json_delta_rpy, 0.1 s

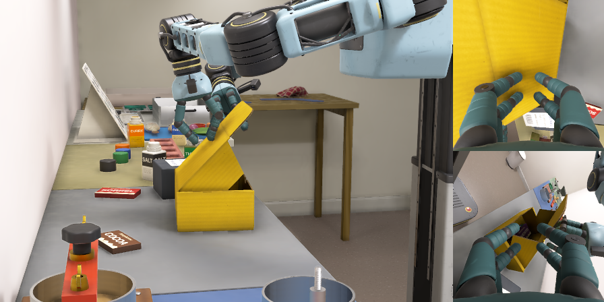R 346 -167 181, -10 90 -43, 39 44 81, 26, tips 19 -21 131, 19 21 131, -19 21 131, -19 -21 131. L 421 -46 171, -20 0 -98, 98 1 -20, 18, tips 19 17 131, 19 -17 131, -19 -17 131, -19 17 131. Base. Camera 450 1366 385, -6 -98 -17, -100 6 0

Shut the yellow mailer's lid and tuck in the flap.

{"right": {"position": {"x": -0.3, "y": 2.3, "z": 2.8}, "rotation": {"roll": 1.8, "pitch": 1.8, "yaw": -1.2}}, "left": {"grip": 0.17}}
